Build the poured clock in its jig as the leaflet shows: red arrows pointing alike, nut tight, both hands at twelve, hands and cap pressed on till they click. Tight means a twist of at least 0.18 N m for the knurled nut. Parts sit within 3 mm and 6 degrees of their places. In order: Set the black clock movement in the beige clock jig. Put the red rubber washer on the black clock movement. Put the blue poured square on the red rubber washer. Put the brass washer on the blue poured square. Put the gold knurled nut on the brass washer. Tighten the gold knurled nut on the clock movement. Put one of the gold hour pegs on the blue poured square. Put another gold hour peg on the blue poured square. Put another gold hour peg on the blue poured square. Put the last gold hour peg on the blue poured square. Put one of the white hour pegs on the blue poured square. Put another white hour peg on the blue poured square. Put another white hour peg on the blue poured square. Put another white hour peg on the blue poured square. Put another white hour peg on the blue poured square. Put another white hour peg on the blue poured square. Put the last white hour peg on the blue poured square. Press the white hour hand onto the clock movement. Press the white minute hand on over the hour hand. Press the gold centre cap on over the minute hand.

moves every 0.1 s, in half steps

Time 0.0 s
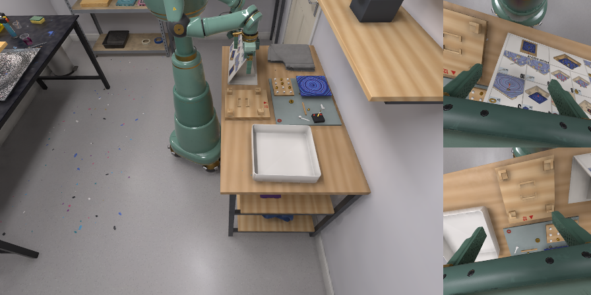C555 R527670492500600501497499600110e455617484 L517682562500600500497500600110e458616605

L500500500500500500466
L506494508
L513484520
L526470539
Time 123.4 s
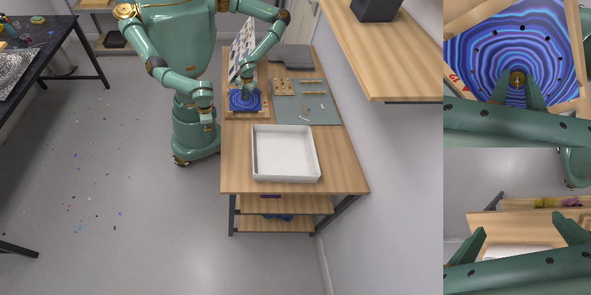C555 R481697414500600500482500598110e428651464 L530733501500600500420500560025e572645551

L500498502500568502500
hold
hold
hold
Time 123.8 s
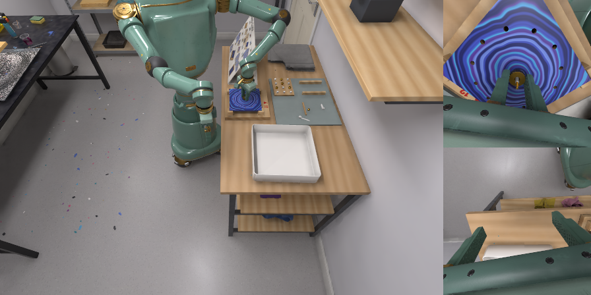C555 R481697414500600500482500598110e428651464 L530733501500600500442500581025e572645551

L500498502500456500515
L500498502502414498510
L498498500502396498500
L498500498500396498500
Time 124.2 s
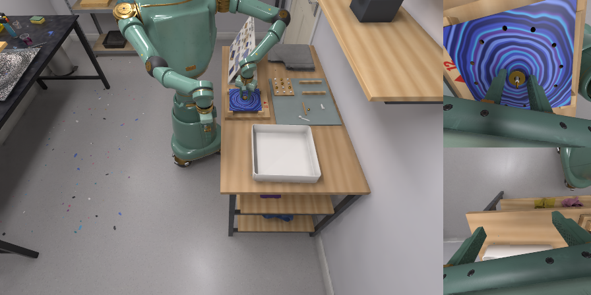C555 R481697414500600500482500598110e428651464 L530732501500600500410500543035e572646551

L500500500500396498500
L500498502500392500500e500496500
L500498502500394500500
L500498500500396498500
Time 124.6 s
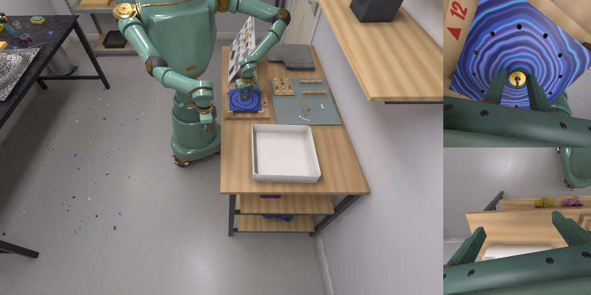C555 R481697414500600500482500598110e428651464 L530732501500600500409500459035e572645551

L500500500500396498500
L498498500500394498500
L498498500500394498500
L498498500500394498500
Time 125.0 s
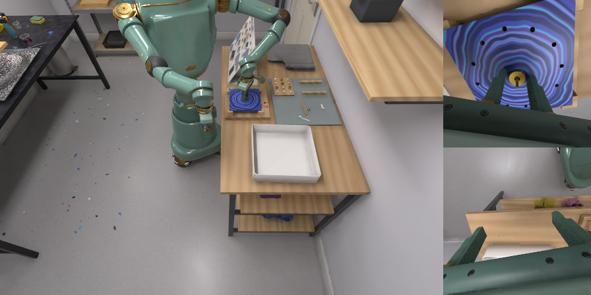C555 R481697414500600500482500598110e428651464 L530732501500600500464500407035e572646551

L500500500500394500500e500496496
L500500502500394500500
L500498500500394500500
L500498502500396500500
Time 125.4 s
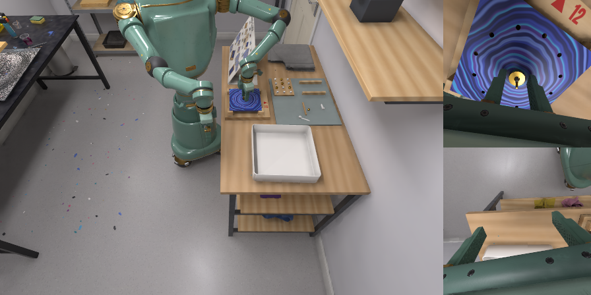C555 R481697414500600500482500598110e428651464 L530732501500600500539500408035e572645551

L500500502502396498500
L498500500502394498500
L498498500500394498500
L500498500500396500500
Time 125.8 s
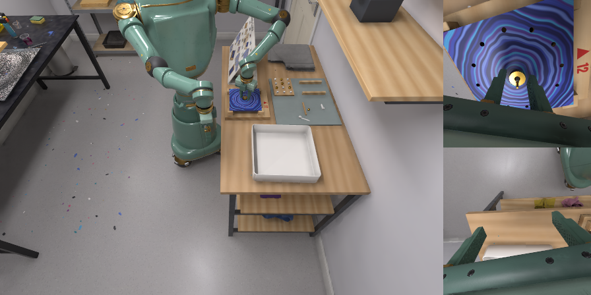C555 R481697414500600500482500598110e428651464 L530732501500600500592500462035e572646551

L500498500500394500500
L500500500500394500500e500496498
L498500502500394498500
L500498500500402498500
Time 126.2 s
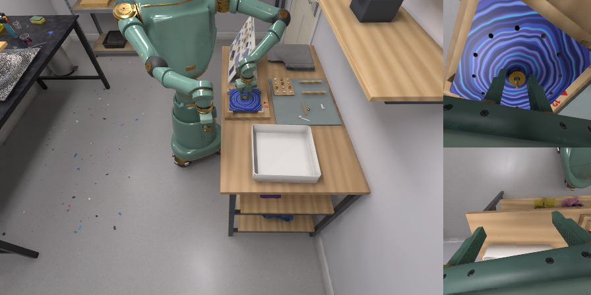C555 R481697414500600500482500598110e428651464 L530732501500600500596500529035e572646551

L500498500500438500500
hold
hold
hold
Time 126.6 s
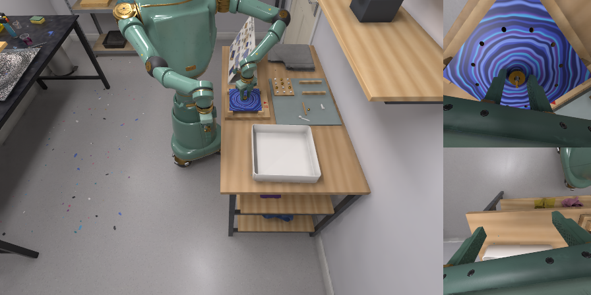C555 R481697414500600500482500598110e428651464 L530732501500600500584500554035e572646551

L498500502500540500465
L498500502500582500500
L500500502500600500500
L500500502500600502500
